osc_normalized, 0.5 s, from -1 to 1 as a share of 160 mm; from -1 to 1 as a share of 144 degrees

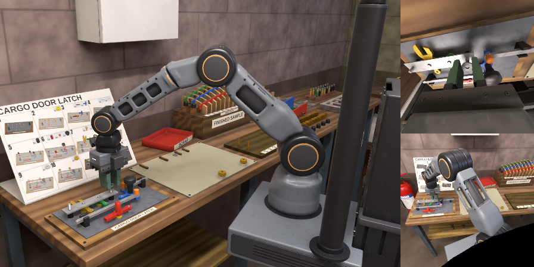R 559 176 68, 1 0 -100, -26 -97 0, 21. Base. Camera -83 941 562, 40 -86 -33, -90 -43 3

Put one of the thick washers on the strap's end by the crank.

[0.000, 0.003, -0.057, 0.000, 0.000, 0.000, 0.99, 0.000, 0.000, 0.000]
